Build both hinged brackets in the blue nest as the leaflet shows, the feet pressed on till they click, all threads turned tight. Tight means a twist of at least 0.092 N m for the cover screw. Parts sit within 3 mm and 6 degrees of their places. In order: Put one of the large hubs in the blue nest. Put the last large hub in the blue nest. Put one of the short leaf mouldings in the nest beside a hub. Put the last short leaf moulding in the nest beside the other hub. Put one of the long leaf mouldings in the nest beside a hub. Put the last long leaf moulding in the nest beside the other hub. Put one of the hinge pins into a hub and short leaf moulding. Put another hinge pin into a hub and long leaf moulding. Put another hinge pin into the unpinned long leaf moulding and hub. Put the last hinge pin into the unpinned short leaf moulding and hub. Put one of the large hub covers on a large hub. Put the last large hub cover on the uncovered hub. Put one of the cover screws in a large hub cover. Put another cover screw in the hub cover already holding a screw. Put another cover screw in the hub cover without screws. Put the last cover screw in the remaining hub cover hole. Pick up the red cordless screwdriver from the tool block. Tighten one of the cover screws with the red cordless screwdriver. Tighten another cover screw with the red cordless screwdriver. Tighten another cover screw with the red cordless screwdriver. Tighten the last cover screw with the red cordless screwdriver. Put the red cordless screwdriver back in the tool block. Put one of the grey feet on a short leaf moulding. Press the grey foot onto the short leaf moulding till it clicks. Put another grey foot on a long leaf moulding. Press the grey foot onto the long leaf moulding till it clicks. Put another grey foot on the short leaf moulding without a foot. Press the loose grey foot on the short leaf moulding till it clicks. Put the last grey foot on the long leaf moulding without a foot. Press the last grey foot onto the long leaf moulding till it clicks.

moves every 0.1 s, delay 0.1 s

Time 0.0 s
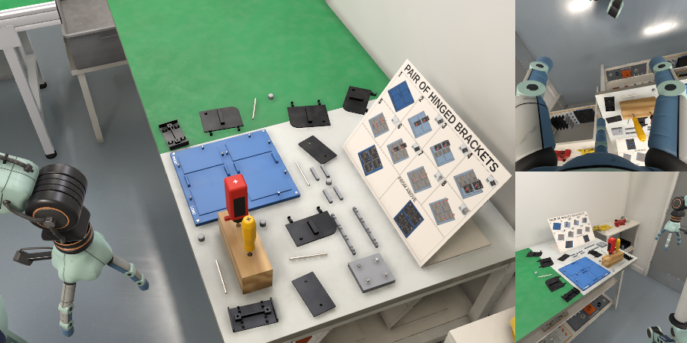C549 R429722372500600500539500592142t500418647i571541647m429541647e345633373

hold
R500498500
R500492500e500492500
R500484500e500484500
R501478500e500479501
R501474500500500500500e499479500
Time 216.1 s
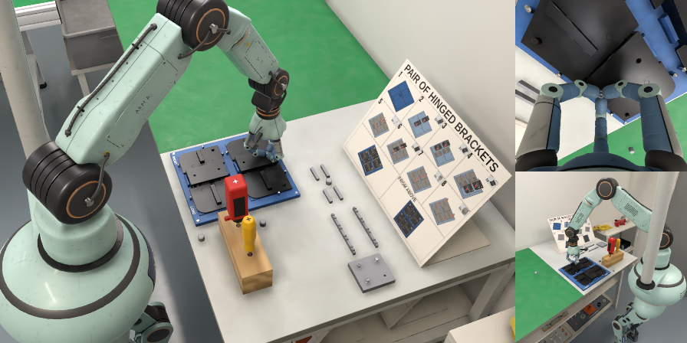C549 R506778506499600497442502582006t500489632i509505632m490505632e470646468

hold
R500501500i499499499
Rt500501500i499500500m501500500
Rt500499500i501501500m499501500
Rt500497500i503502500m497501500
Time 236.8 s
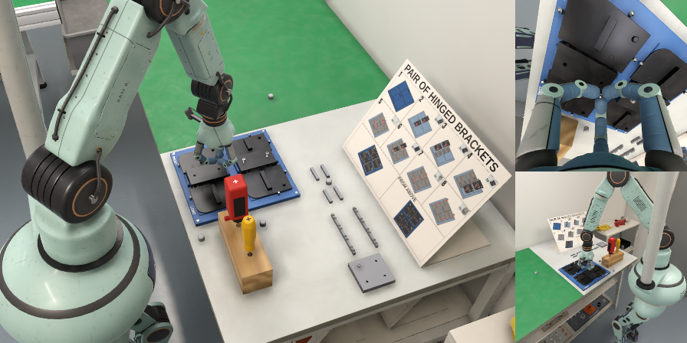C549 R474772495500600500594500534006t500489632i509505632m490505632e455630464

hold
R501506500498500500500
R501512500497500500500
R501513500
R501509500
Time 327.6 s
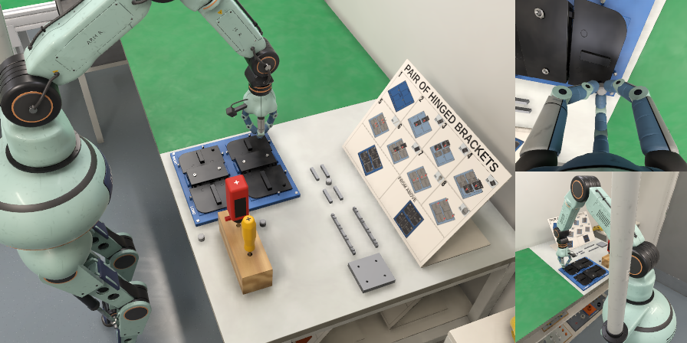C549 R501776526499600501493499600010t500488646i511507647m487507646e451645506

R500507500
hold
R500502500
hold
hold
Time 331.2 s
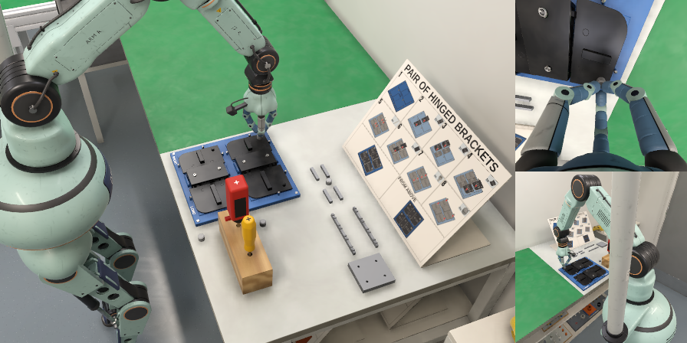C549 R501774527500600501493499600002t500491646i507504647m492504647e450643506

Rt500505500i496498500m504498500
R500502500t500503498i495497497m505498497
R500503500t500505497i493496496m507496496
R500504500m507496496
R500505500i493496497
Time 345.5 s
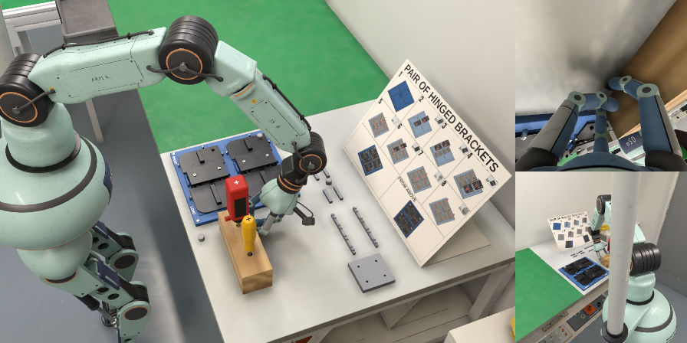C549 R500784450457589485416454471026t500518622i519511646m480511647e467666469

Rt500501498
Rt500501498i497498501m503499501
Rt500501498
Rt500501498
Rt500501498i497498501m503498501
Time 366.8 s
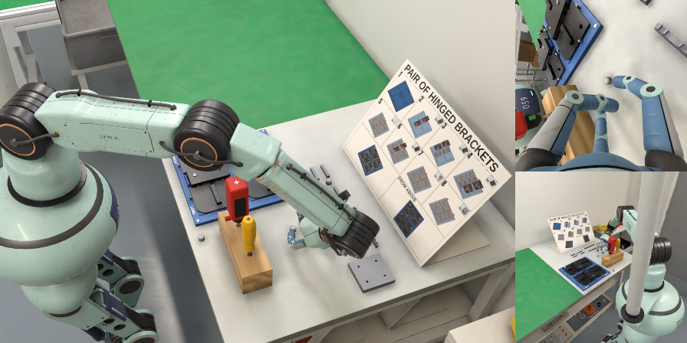C549 R523774445463570562536572440028t500514626i522513647m478513647e476684429

R498485502498497496500t500473513
R497489504496493490500
R497492505494489485500
R497496505492486483500
R497498504491484482500t500498501
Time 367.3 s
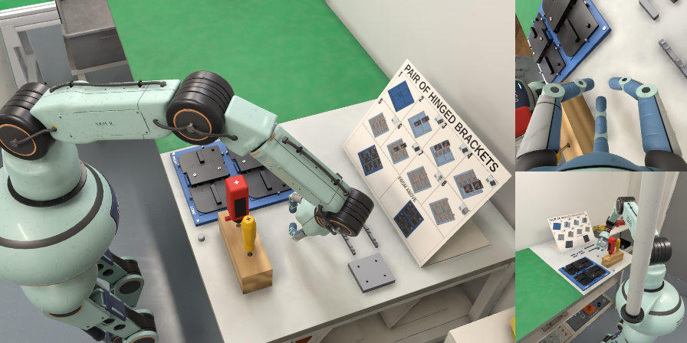C549 R523769446469579552554560441027t500480646i519511646m481511646e474670432

R497499505491483482500
R497499505490483483500
R497499506489482485500
R497499505488481486500
R497499505488481486500
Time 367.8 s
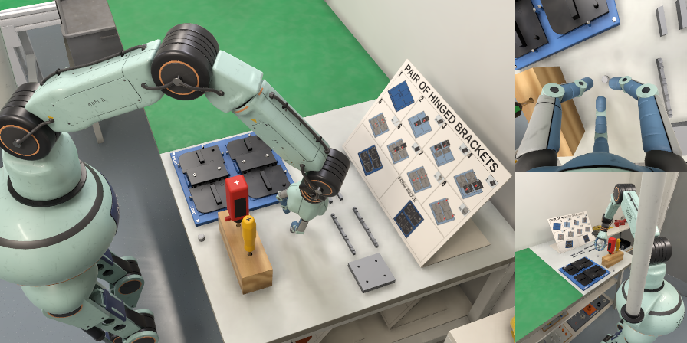C549 R521769448483594528586528457028t500478647i519511646m481511646e469653442

R497500505487481487500
R497501505487482489500
R497504505488484491500
R497507505490487493500
R498511504
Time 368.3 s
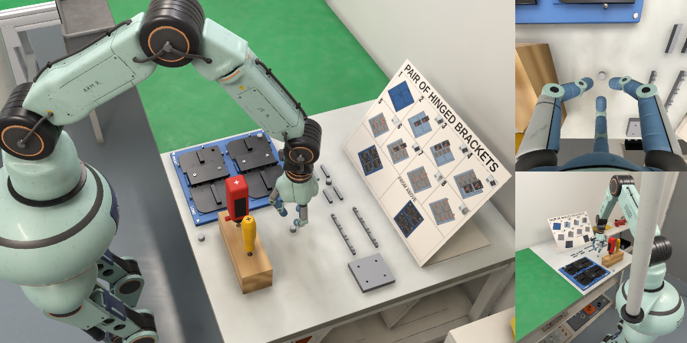C549 R520771451499600502599501486028t500478647i519511646m481511646e463642453

R499513501498498499500
R500509500
hold
hold
hold
hold
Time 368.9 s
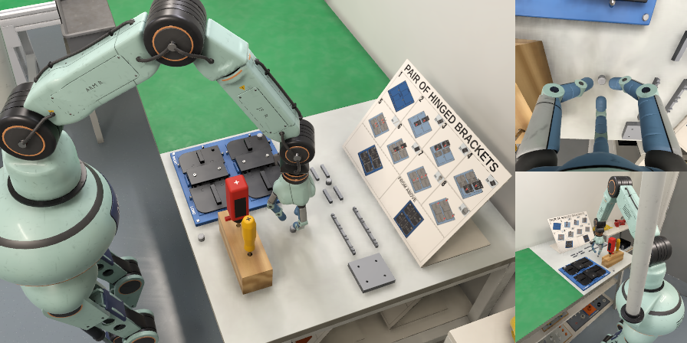C549 R520774451500600500599500488028t500478647i519511646m481511646e464644454

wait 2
R501507499
R502513498
R502516497
R502514498
R501512499
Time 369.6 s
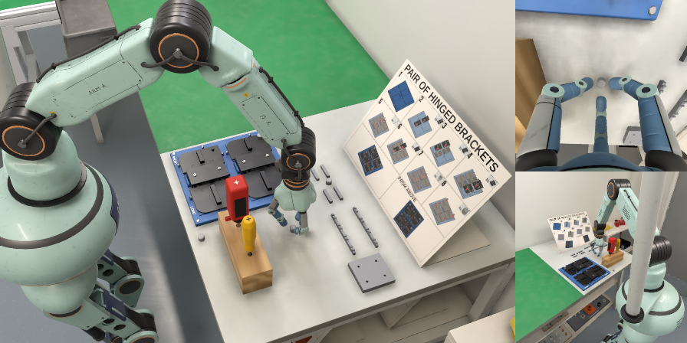C549 R521779450500600500599500488028t500478647i519511646m481511646e466647454

R500510500
hold
hold
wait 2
Rt500505500i496498500m504498500
hold
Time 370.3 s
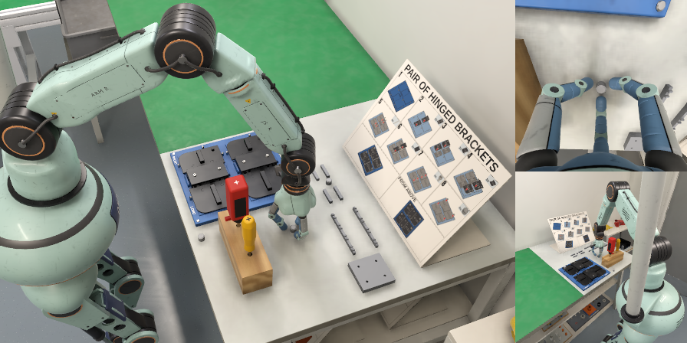C549 R521782450500600500599500488028t500478647i519511646m481511646e468650454

Rt500505500i496498500m504498500
Rt500505500i496497500m504498500
Rt500505500i496497500m504498500
Rt500505500i496497500m504497500
Rt500506500i495497500m504497500
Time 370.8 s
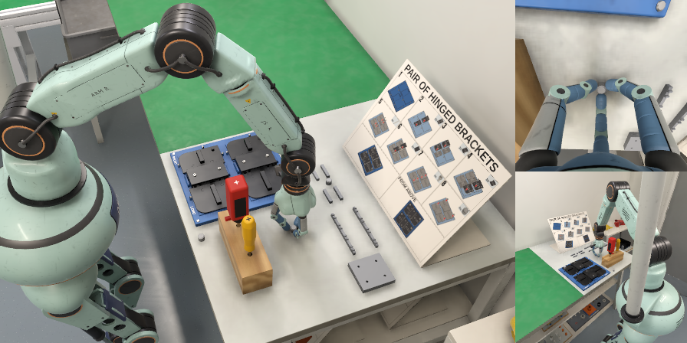C549 R521782450500600500599500488014t500486647i513508647m486508647e468650454

Rt500503498i496498498m503498498
R500501500t500507496i491495495m509495495
Rt500510493i486492491m514492491
Rt500511494
hold
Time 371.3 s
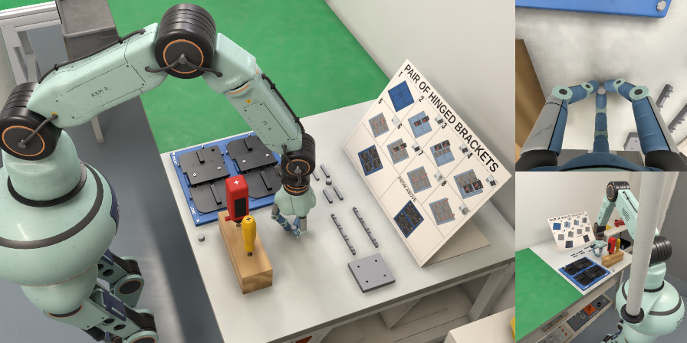C549 R521783450500600500599500488011t500488646i512507647m488507646e468650454

Rt500510495
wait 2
R500493500
R500485500
R500477500
R499472504500499500500
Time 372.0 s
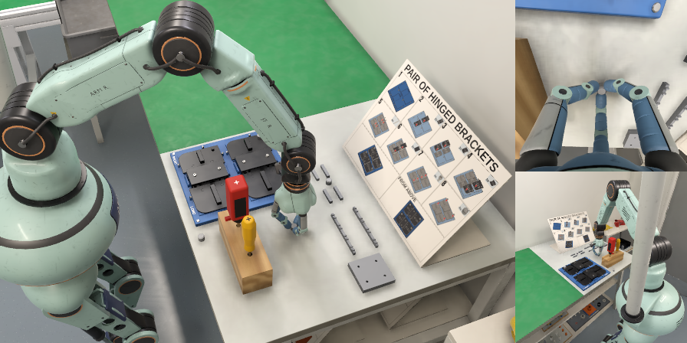C549 R521778450500600500599500488010t500488646i512507647m488507646e466646454

R497473520500493501500
R495477538500485501500
R493486552500478500500
R492496558500474500500
R493503554500476500500
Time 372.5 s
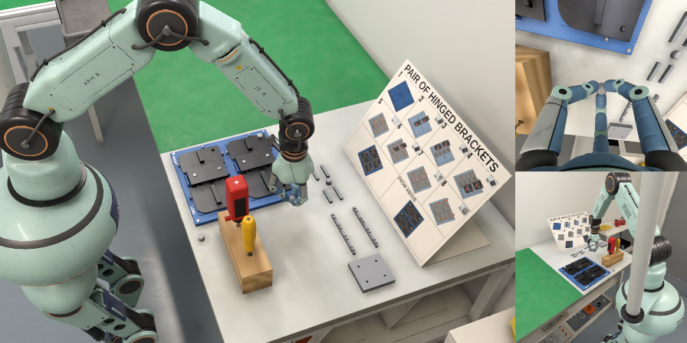C549 R518767468500600500599500513010t500488646i512507646m488507646e460639465

R495506542501482500500
R497510524501491501500
R498512510
R499509502500500500500
hold
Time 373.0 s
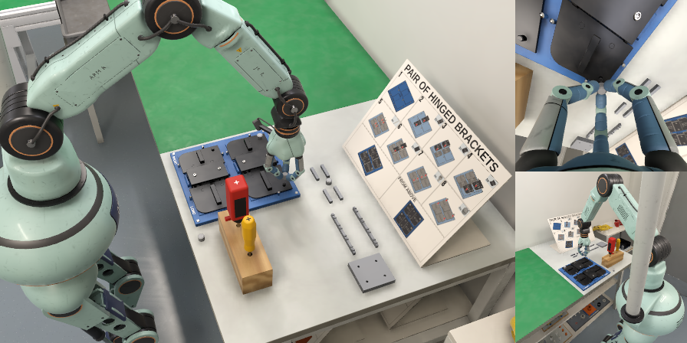C549 R516771483499600500594501534010t500488646i512507646m488507646e461642471

R500500500
Rt500509496i486493492m514494493
hold
hold
hold
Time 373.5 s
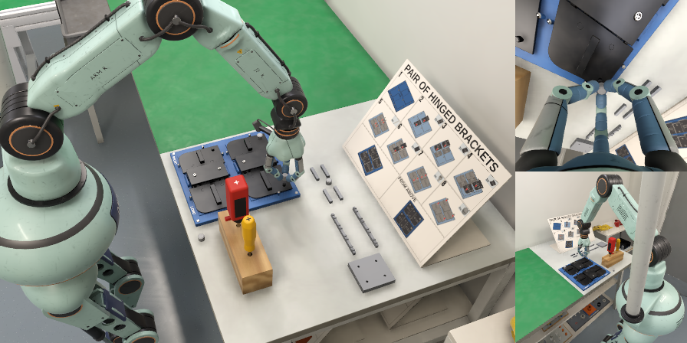C549 R516772483500600500594500534010t500488646i512507646m488507646e461642471

R500506499502500500500
R500511498503501500500
R500511498
R500508499
R500507499
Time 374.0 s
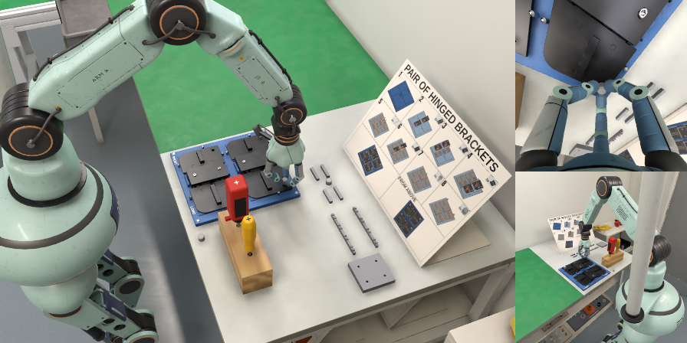C549 R516776483500600502594499533010t500488646i512507646m488507646e463644471

R500507500
R500504500
R500501500
hold
hold
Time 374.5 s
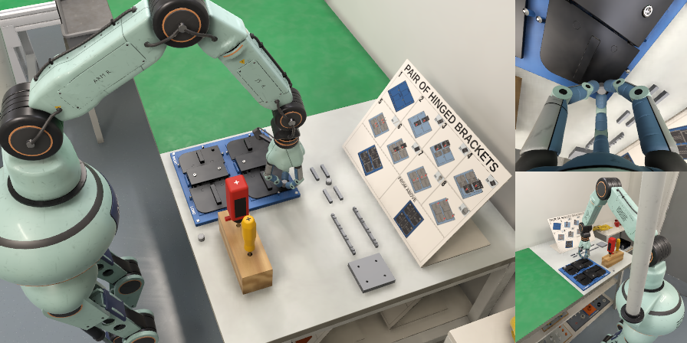C549 R516778483500600502594499533011t500488646i512507647m488507646e464646471

Rt500505498i493496496m507496497
Rt500499500i499500500m501500500
Rt500498500i502501500m498501500
Rt500496500i503502500m496502500
Rt500494500i505503500m495503500
Rt500494500i504503500m495503500
Rt500497500i502502500m498501500
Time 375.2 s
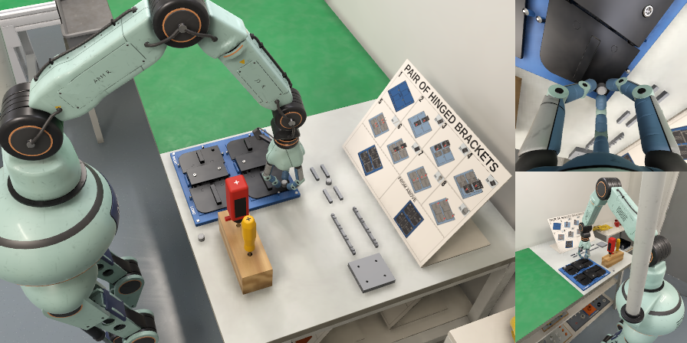C549 R516778483500600502594499533021t500482647i516509647m484510647e464646471

Rt500499500
hold
R500499500
R501496500
R502493500498500501500
R501492500
R501493500
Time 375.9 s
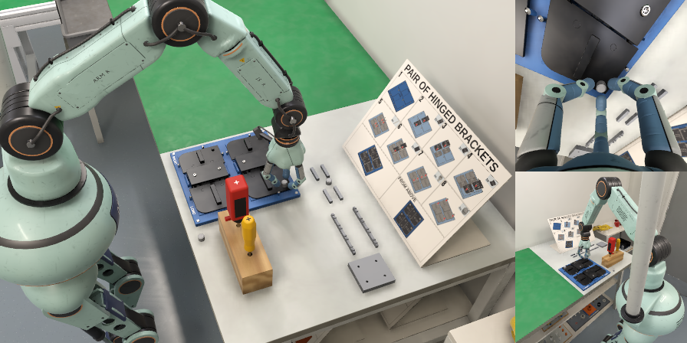C549 R517776482499600501594500533024t500480647i517510647m482510647e463645471

R500495500
R500497500
hold
hold
hold
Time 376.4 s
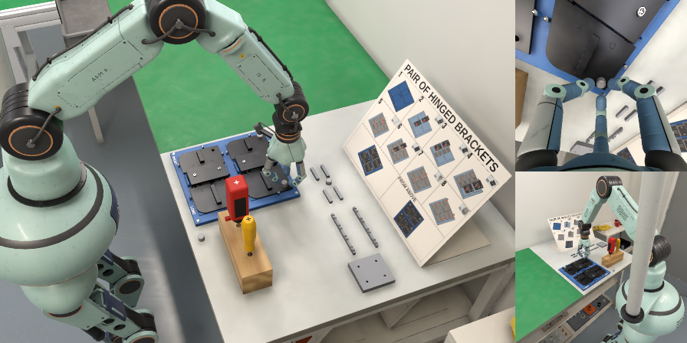C549 R517774482499600501594501533024t500480647i517510647m482510647e462644471

hold
Rt500505500i495497500m504498500
hold
Rt500505500m504497500
Rt500505500i495497500m504497500
Rt500505500i495497500m504497500
Rt500505500i495497500m505498500
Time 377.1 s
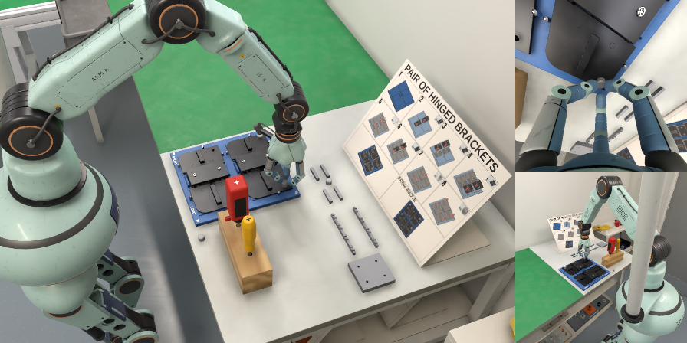C549 R517774482499600501594501533011t500487647i511507647m487507647e462644471

Rt500505500i495497500m505498500
Rt500505500i495497500m505497500
Rt500505500m505497500
Rt500503500i498498499
R500501500t500505498i493495496m506496497
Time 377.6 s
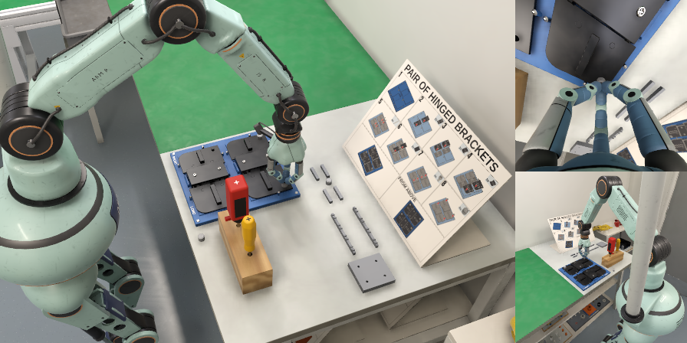C549 R517774482499600501594501533000t500493648i507504648m492505648e462644471

R500502500t500506497
R500503500
R500504500
R500505500i492495496m506496496
R500507499t500508496i489494494m509495495
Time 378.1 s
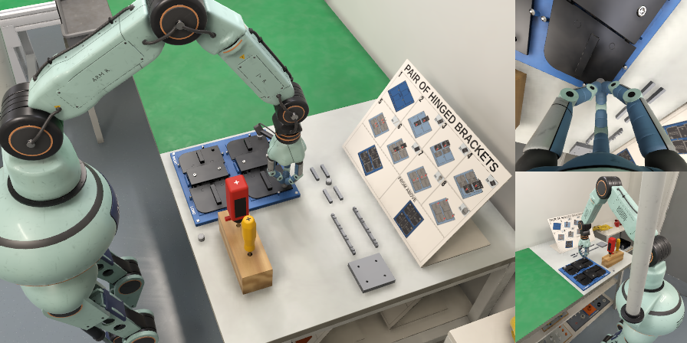C549 R517775483499600501594500533000t500493648i506504648m493504647e463645471

R500508499
R500510499
R500510499
R500511499
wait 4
R500505499t500506497i491495495m507496496
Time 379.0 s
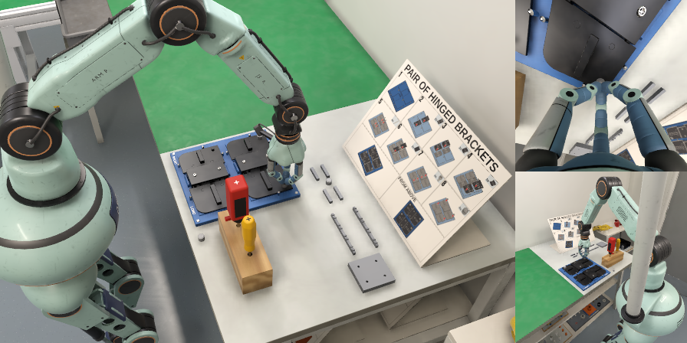C549 R517775483500600501594500533000t500493647i506504648m493504647e463645471

R500498499t500498499i500500498m499500498
R500487499t500488499i509505499m491505499
R500477499t500486499i513507499m488507499
R499471500t500488500
R499471500
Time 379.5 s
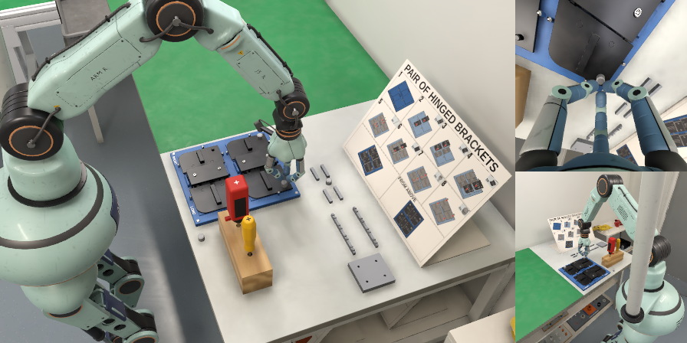C549 R517770482499600501594500533014t500484646i512507646m487507646e461642470

R500478500
R500485500
hold
R500498500
hold
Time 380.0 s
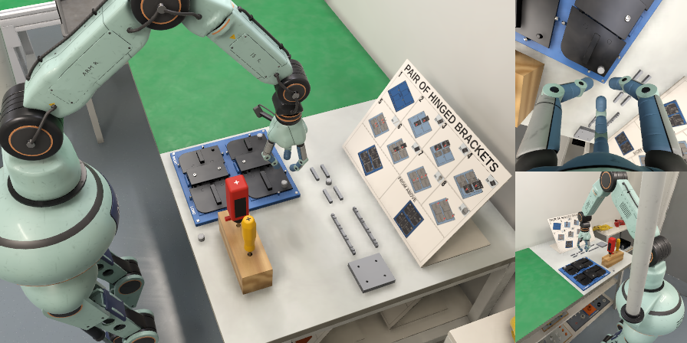C549 R517759482499600501594501533028t500478647i519511647m481511646e456635470

hold
B499500500
B491502499
B477504498
B467506497
B467506496
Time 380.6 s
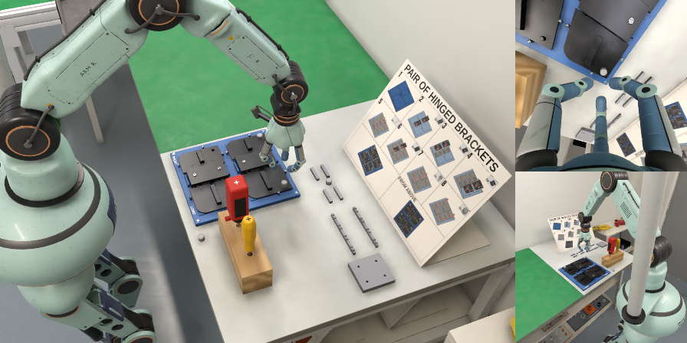C549 R514760482499600500594501533028t500478647i519511647m481511646e452635469

B480504497
hold
hold
hold
hold
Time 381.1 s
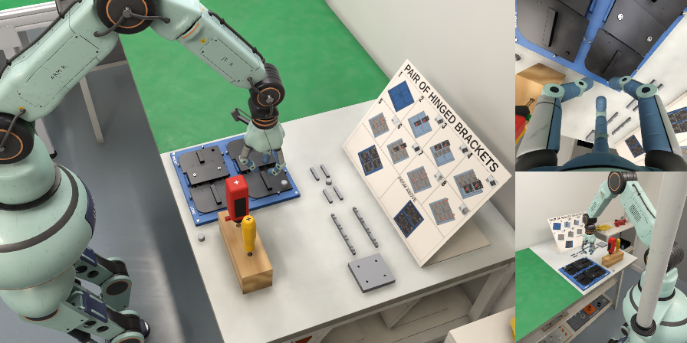C549 R504759479499600501595501532028t500478647i519511647m481511646e443635467

hold
hold
hold
R493501497
R483501492500501500500
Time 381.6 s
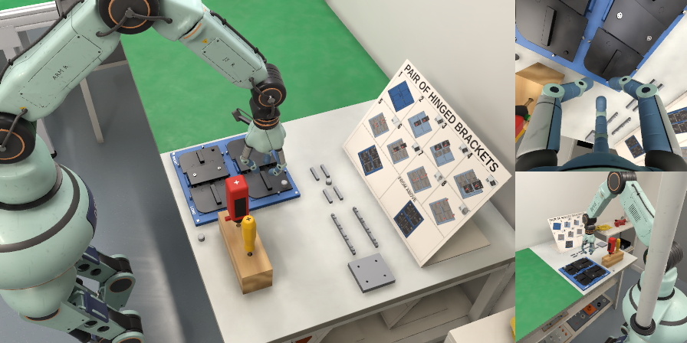C549 R504759479499600501595501532028t500478647i519511647m481511646e443635466

R471501487500502500500
R461502483500502500500
R450503478500503500500
R443504474500504500500
R440506468499505500500
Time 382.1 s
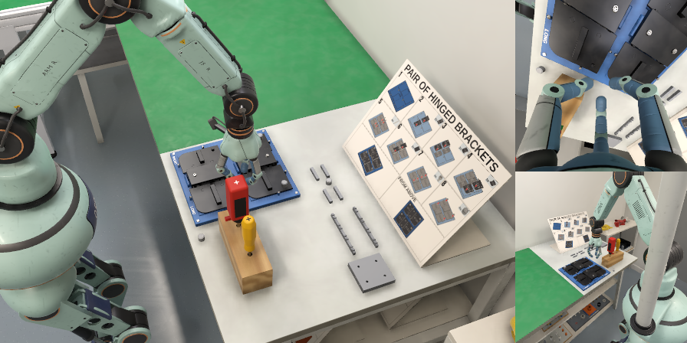C549 R487760471500600501596500529028t500478647i519511647m481511646e436627463

R444507463499506501500
R461508457500508501500
R481511454500509500500
R499518463499507500500
R510523476499505501500
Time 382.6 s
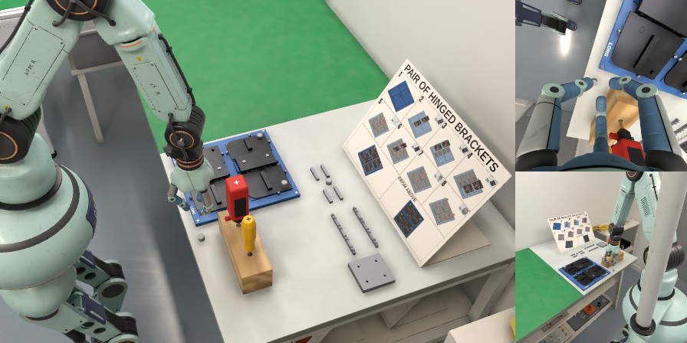C549 R463765450501600501599499516028t500478647i519511647m481511646e429621453

R510521489
R504516497
R500509500
hold
hold
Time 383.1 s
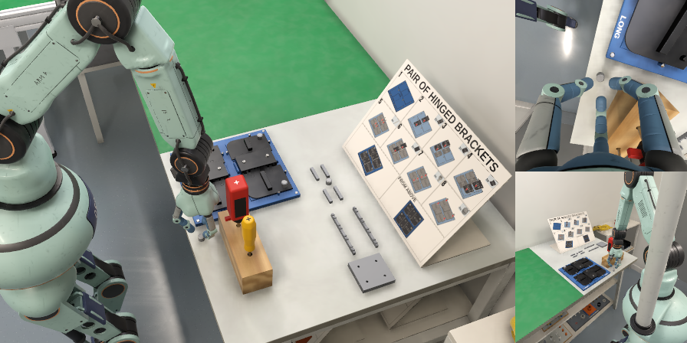C549 R466774444500600500599500512028t500478647i519511647m481511646e438629449

hold
hold
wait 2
R500507500500499500500
R500514500
R499516500500499500500
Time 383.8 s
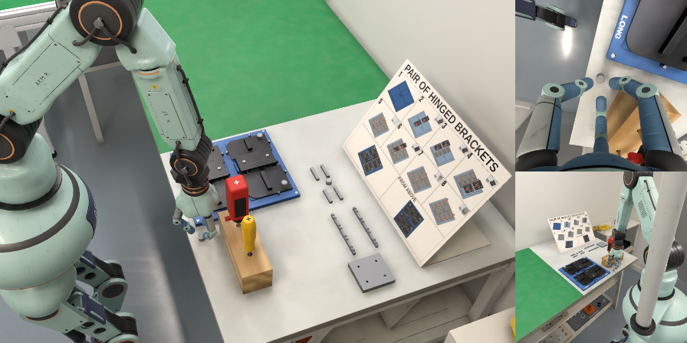C549 R466776444500600500599500513028t500478647i519511647m481511646e439629449

R499514500
R499512500500499500500
R500509500
hold
R500501500
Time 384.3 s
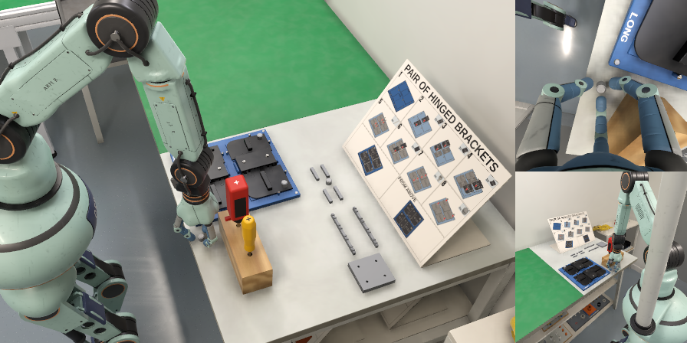C549 R465783444500600500599500514028t500478647i519511647m481511646e444635449

hold
hold
Rt500505500i496498500m503498500
hold
Rt500505500i496498500m503498501
Rt500505500i496497500m504498500
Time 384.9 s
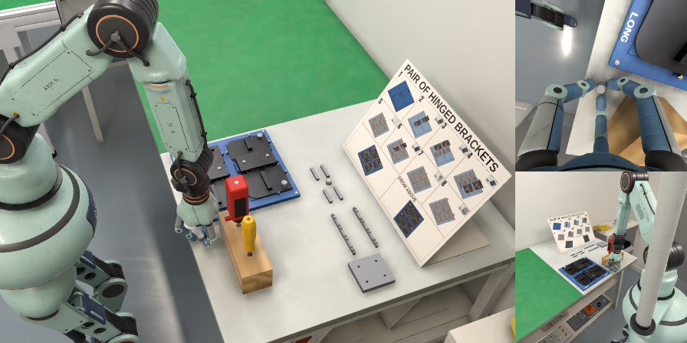C549 R465783444500600500599500514020t500483647i516509647m484509646e444635449

Rt500505500i496497500m504498500
Rt500505500i496497500m505497500
Rt500501500i499500500
Rt500502499i498499499m501499499
Rt500506497i493496496m506497496
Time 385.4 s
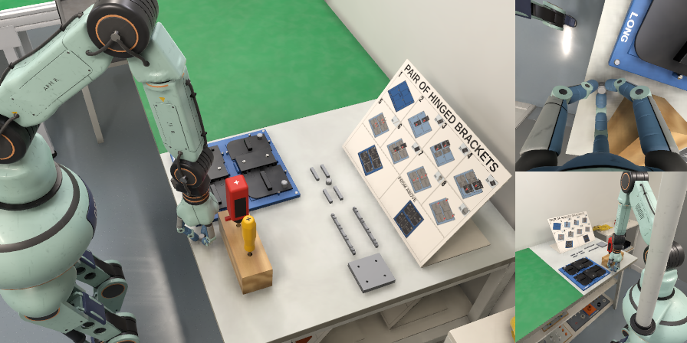C549 R465782444500600500599500514014t500486647i514508647m487507647e444635449

Rt500510495i488493493m509495494
Rt500509496i489493494
hold
hold
R500494500
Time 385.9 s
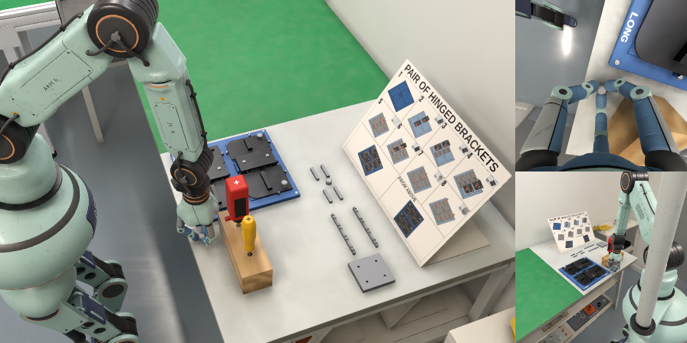C549 R465783444500600500599500514011t500488647i512508646m488507646e444635449

R500487500
R500479500
R500475503
R500474515
R501475526500497500500
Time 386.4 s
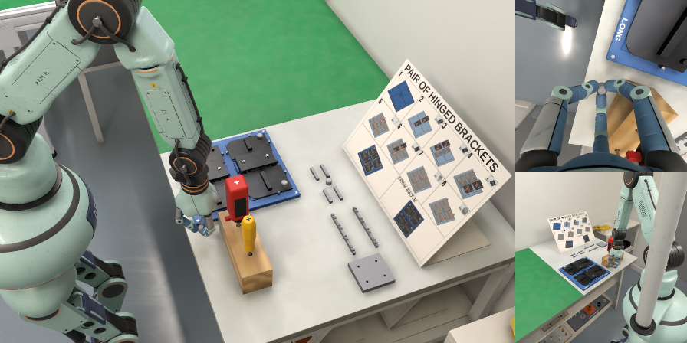C549 R465772446500600500599500514011t500488647i512508646m488507646e436627451

R502484527500483500500
R502494523500469500500t500509496i489492494m510495495
R502498524500463500500t500510495i488491493m511494494
R502499527500462500500t500511494i486490492m512493493
R501500534501461501500
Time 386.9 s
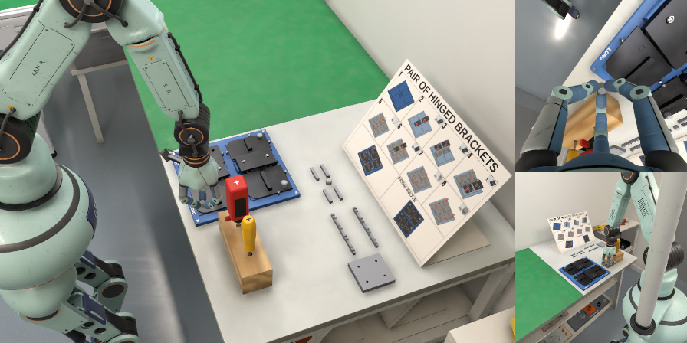C549 R466767459500600499583500556011t500488647i512507646m488507646e432624457

R501501538501462501500
R502500540500462500500
R503500541500462500500
R502500541501462500500
R502500541501462500500
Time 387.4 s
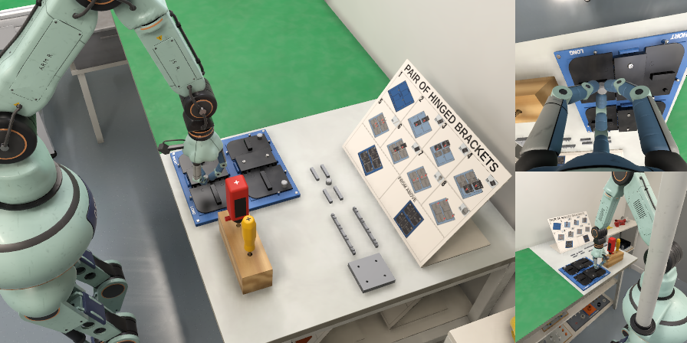C549 R467767480500600499525501597011t500488646i512507647m488507646e432625469

R502500537501462500500
R502500533501462500500
R502500530501462500500
R501501528500462500500
R501501526500463500500
